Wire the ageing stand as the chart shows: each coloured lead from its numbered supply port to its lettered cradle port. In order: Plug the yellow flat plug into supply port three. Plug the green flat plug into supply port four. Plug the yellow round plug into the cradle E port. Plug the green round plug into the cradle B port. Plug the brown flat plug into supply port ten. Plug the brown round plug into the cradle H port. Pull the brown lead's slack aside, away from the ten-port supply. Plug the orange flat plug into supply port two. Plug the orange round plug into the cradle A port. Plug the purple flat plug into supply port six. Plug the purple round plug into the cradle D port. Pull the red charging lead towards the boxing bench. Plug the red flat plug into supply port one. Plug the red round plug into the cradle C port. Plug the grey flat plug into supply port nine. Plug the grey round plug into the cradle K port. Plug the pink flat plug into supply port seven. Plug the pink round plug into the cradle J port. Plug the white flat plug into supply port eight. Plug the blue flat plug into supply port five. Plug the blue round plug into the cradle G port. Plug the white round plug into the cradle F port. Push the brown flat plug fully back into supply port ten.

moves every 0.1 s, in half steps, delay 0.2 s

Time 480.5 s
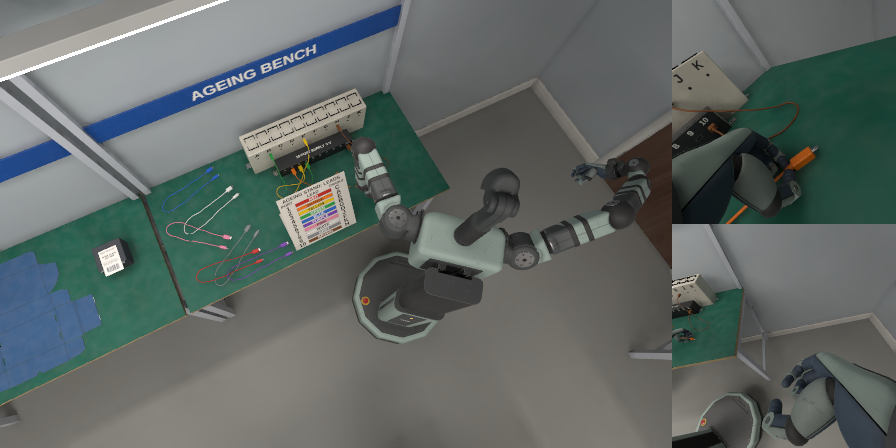C573 R735843409429559462502556583010t514523591i514555591m506537562r492534556e723783352 L556930440524597504515500401000t514469591i516455592m505464562r492466555e531818425

L500500498m500500497r500500498
Lr500500498
Lm500500497r500500498
Lr500500498
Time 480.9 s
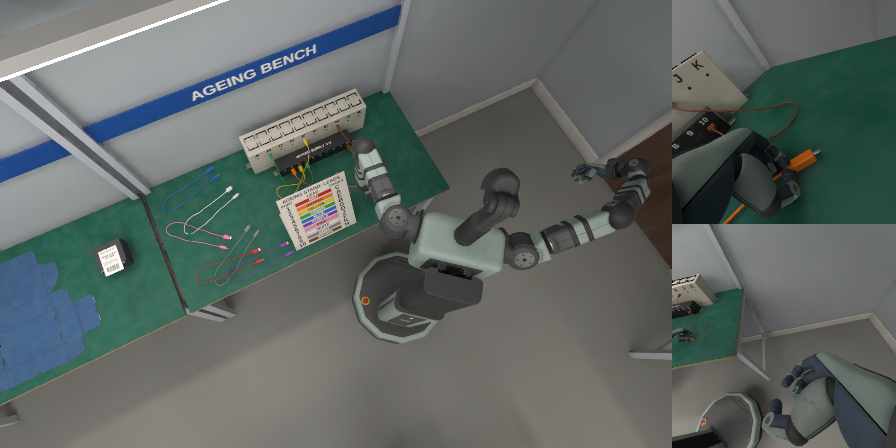C573 R735843409429559462502556583010t514523591i514555591m506537562r492534556e723783352 L556930440524597504515500401000t514469590i516456591m505464558r492466552e531818425

hold
L498500499m500500498r500500498
L496500499
hold
Lm500499498r500499498
